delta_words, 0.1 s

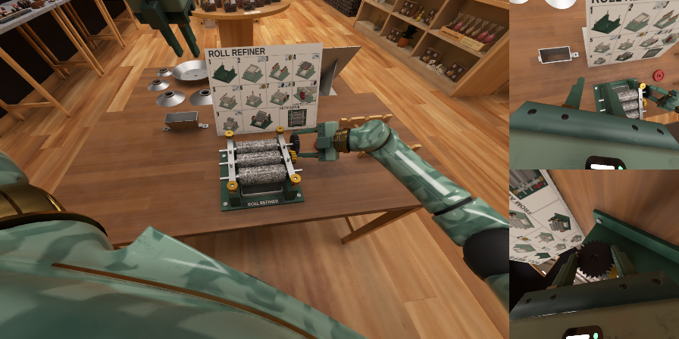R 143 410 393, -76 51 40, 9 70 -71, 61. L -166 171 478, 13 94 32, 97 -6 -23, 35. Base. Camera 1319, 0 82 58, 100 0 0

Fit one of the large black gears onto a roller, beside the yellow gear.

R left 6 down 1 tipaway 0 close 10 L left 1 B500500500
